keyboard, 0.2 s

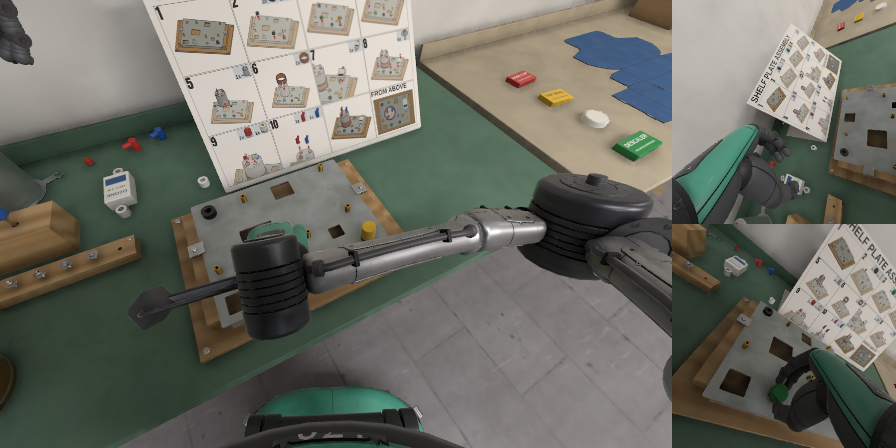R -89 397 183, 1 100 0, -27 0 96, 22, tips 13 28 124, 24 65 125, 6 64 125, -9 41 57, -22 41 52. L -338 134 286, -2 100 -2, -31 -3 -95, 35, tips 15 -22 125, 24 -72 126, 7 -72 126, -10 -41 66, -21 -39 60. Base. Head -2 47. Camera 471, 0 82 58, 100 0 0

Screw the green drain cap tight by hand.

R> a1 f1 w1 q15 z5 thumb 0 -3 0 index 0 3 0 middle 0 5 0 ring 0 0 1 little 0 -1 1 L> x1
